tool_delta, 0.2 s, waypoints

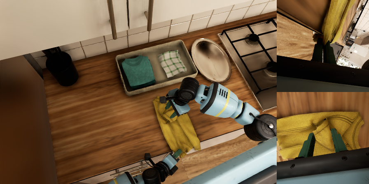R 155 958 343, -22 97 -11, -42 0 91, 39. L 191 1022 164, 64 49 59, 35 -87 33, 5. Base. Camera 1944, 0 91 42, 100 -1 0

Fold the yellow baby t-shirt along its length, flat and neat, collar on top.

R501506514501504495501 L500500500500500500498 B500500500
